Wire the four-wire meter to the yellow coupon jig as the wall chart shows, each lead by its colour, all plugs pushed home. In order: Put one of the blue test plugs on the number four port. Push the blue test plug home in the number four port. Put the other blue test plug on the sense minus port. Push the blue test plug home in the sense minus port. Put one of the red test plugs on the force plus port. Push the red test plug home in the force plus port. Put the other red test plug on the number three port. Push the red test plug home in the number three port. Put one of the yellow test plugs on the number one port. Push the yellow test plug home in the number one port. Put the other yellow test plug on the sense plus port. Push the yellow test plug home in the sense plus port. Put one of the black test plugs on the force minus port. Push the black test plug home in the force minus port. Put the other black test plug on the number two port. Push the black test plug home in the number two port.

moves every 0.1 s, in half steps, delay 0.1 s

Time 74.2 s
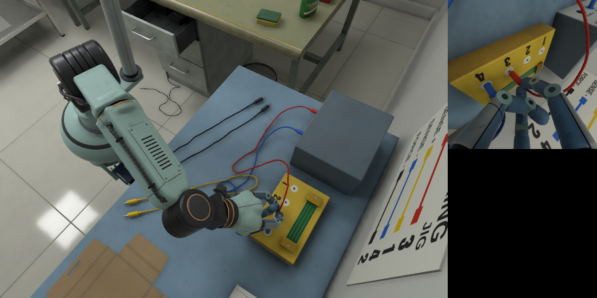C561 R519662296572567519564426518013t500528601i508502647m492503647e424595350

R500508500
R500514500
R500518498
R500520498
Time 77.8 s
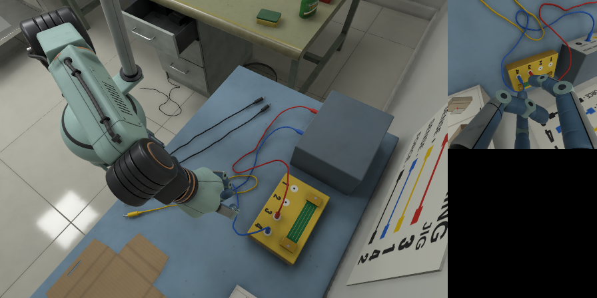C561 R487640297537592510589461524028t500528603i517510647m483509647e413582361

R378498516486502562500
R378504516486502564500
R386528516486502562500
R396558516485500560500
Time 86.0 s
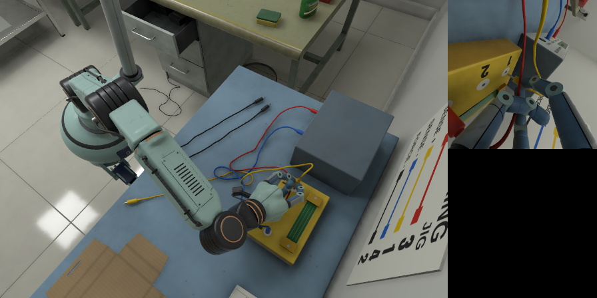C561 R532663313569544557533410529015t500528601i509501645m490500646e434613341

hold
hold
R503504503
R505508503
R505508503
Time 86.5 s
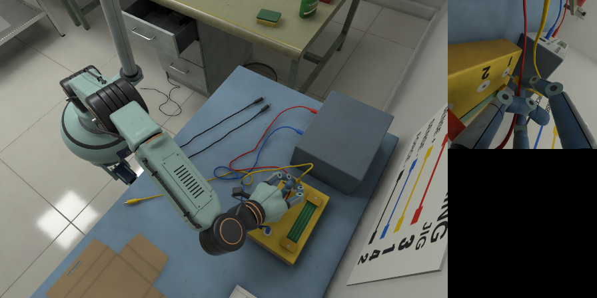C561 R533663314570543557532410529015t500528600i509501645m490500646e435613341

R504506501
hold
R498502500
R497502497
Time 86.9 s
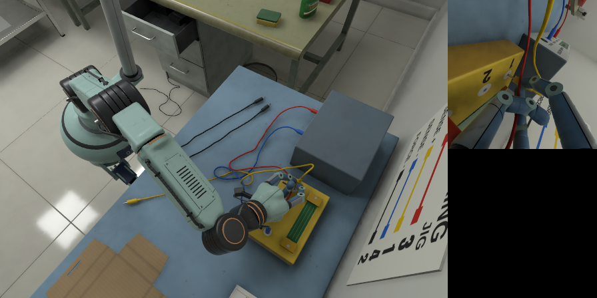C561 R533665314570543557532410529015t500528601i509501645m490501646e435614341

R497502497
R495504495
R495504495
R497508497
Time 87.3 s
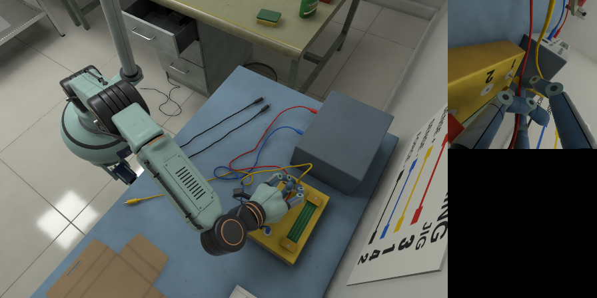C561 R533665313570543557532410529015t500528600i509501646m490501646e435614341

R498512500
R500510500
hold
hold
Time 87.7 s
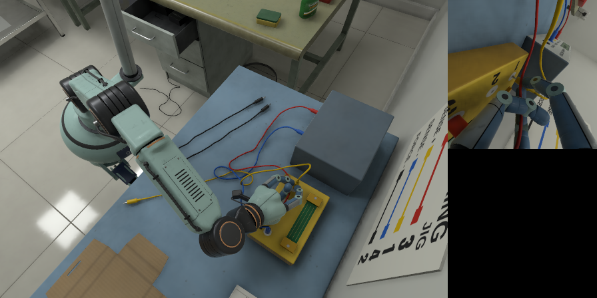C561 R532666313570543557532410529016t500528600i509503646m490503646e435615340

hold
Ri506504500m494504500
Ri508505499m492505499
Ri508505499m492505499
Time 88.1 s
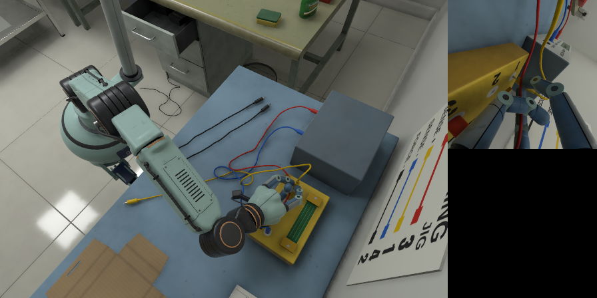C561 R532667313570543557532410529016t500528601i509503645m490503646e435615340

Ri508505500m491505500
Rt500500501i503503502m497503501
Ri500502502m500501501
Rt500500501m503500501
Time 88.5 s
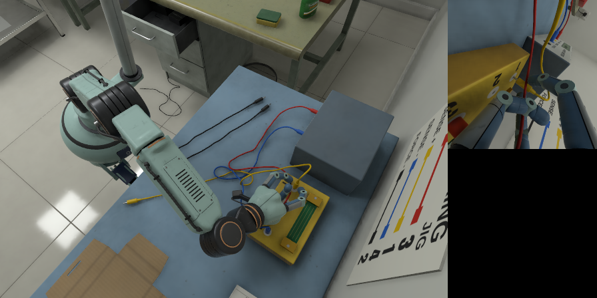C561 R532667313570543557532410529031t500528601i518509646m480509646e435615340

Rt500500501
hold
hold
R502492500492500508500
R503486503486500517500
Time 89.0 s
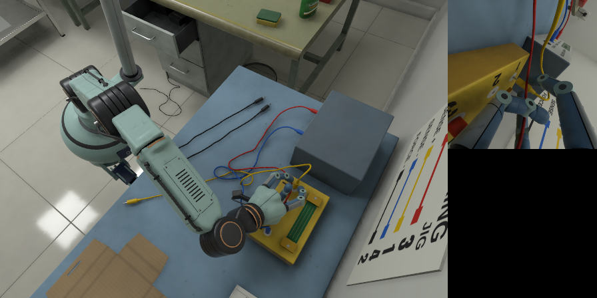C561 R532667313570543557532410529028t500529602i517510647m483509646e435615340

R505482505483500519500
R503484503483500519500
R505482503483500519500
R505484503483500519500
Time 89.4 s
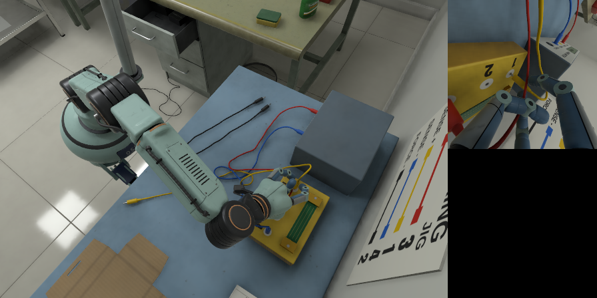C561 R533664313563558552543419539028t500528602i517510647m483509646e435611344

R503492503
R500498500497500503500
hold
R500500500
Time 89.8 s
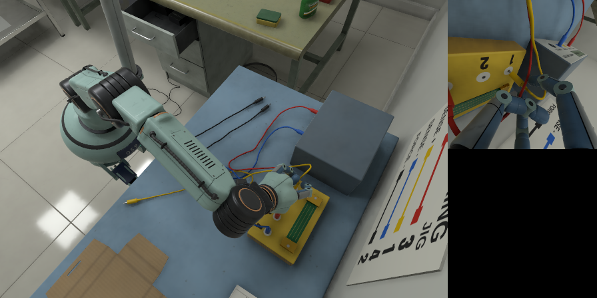C561 R533662314557567547550426545028t500529602i517510647m483509646e436610345

hold
hold
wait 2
R502500502
R503498503
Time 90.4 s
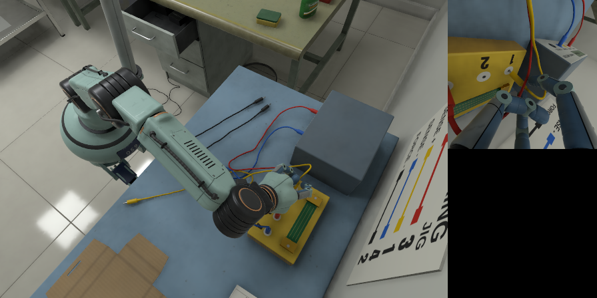C561 R533662314557567547550426545028t500529602i517510647m483509646e436610345

hold
hold
hold
hold
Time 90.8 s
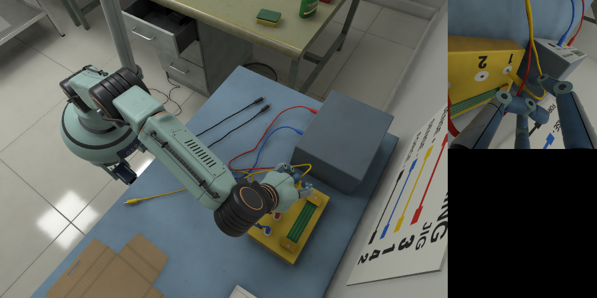C561 R534662314557567547550426545028t500528602i517510647m483509646e437610346

Ri491495499m510495499
Ri491495500m510495500
Ri490494499m510495499
hold
Ri492496497m507496497
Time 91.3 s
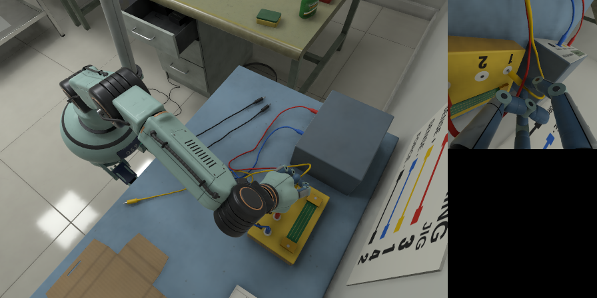C561 R534662314557567547550426545017t500529602i510506647m491505647e437610346

Ri489494495m510495495
Ri486493493m513494493
Rt500500498i484493491m516494491
Ri482494490m518495490
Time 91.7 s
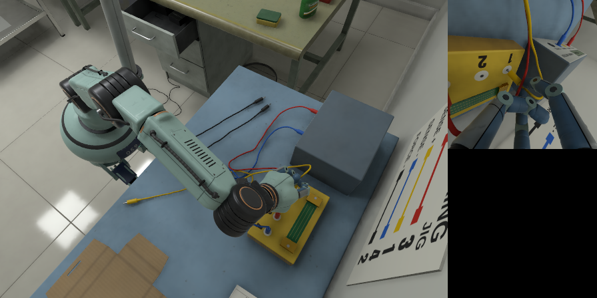C561 R534661314558567547550426545015t500528602i508503647m491503647e437610346

Rt500500499i481495489m520497489
hold
hold
R500512500
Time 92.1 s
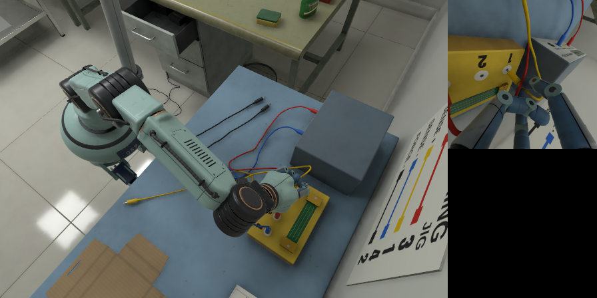C561 R534661314558567547550426545014t500529601i508502646m492502646e437610346

R500520500
R502520500
R502520500
R502520500
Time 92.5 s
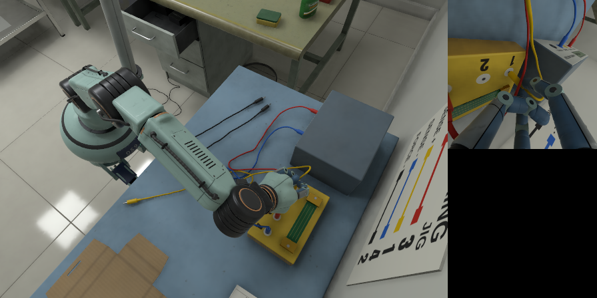C561 R534663314558567547550426545014t500528601i508504647m492504646e437611345

R502520500i496499498m505498498
Rt500499500i494498496m507498497
R502514498i492496494m509496495
R502508498i490494493m512494494
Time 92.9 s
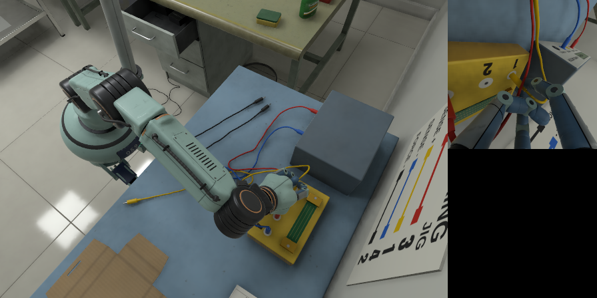C561 R534665314558567547550426545015t500528601i508506646m492506647e437611345

Rt500500501i488492492m513492492
Ri486490492m515490491
hold
hold
R498510498
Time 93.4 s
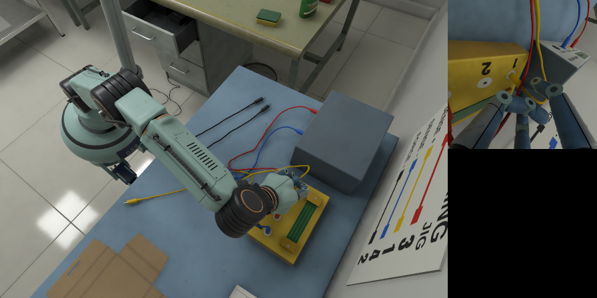C561 R534665314558567547550426545013t500528602i507504646m493503646e437611345

R498512498
hold
R498512498t500500499i496499499m503499498
Ri495498498m504498497
Ri493497497m505497496
Rt500500501i505503499m494503499
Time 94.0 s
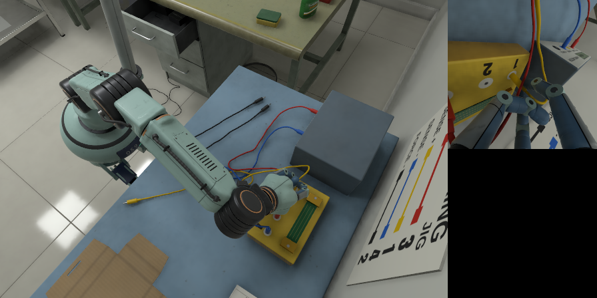C561 R534666314558567547550426545015t500528601i508506647m492506647e437611345

Ri509504499m491504499
Rt500500502i510503499m491503499
Ri510502499m490504500
Ri505501501m497502502
